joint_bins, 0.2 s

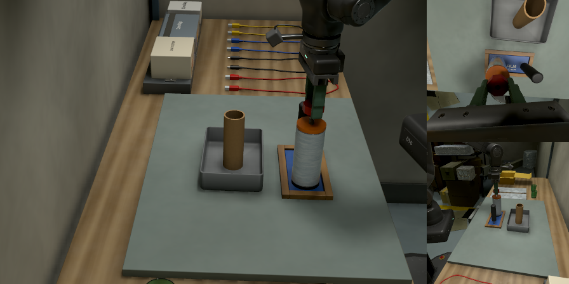R joints -16 24 95 0 60 -157, 482 55 204, 0 0 -100, -11 -99 0, 38. Torso joints 457. Camera 914 1024 755, -20 -83 -52, -97 23 1

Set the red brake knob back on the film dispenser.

128 131 130 128 124 128 65 128
